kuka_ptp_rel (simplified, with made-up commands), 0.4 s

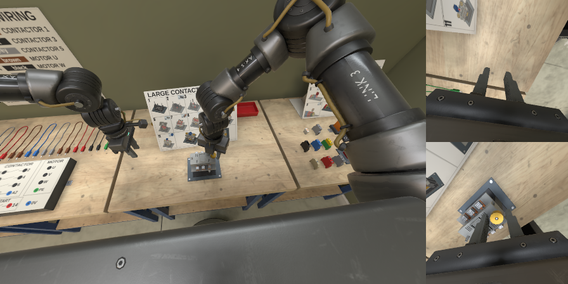R joints 111 -3 -130 113 -45 6 -132, 424 -47 120, 0 0 -100, -47 -88 0, 34. L joints 106 38 -118 118 -69 3 -103, 461 271 153, 0 0 -100, -100 0 0, 30. Torso joints 823. Base. Head -7 55. Camera 122 -9 648, 57 -7 -82, -12 -99 0

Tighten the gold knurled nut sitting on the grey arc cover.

R: PTP_REL {A1 -0.04, A2 -0.09, A3 -0.02, A4 -0.05, A5 -0.04, A6 -0.05, A7 -0.89}
R: GRIP(14.4)
